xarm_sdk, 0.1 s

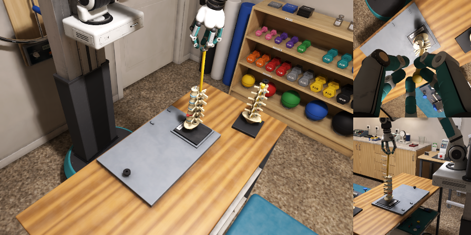R 576 29 476, -16 2 -99, 98 -10 -16, 26, tips 0 -21 145, 18 -6 144, 14 15 145, -15 16 145, -18 -6 144. Base. Camera 943 -790 921, -35 65 -68, 84 54 8
arm.set_servo_cartesian([575.9, 29.4, 476.1, -170.5, -0.1, 84.1])
arm.set_gripper_position(142)
arm.move_thumb(0.0, -20.8, 144.8)
arm.move_index(17.6, -5.9, 144.2)
arm.move_middle(14.4, 15.0, 144.9)
arm.move_ring(-15.3, 15.9, 145.0)
arm.move_little(-18.3, -6.0, 144.0)
base.move(0.0, 0.0, 0.0)

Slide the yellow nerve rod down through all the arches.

arm.set_servo_cartesian([575.9, 28.8, 469.2, -170.5, -0.1, 84.1])
arm.set_gripper_position(61)
arm.move_index(18.1, -5.6, 144.2)
arm.move_middle(10.4, 14.4, 143.7)
arm.move_ring(-11.4, 14.6, 143.6)
arm.move_little(-18.9, -5.7, 144.1)
base.move(0.0, 0.1, 0.0)
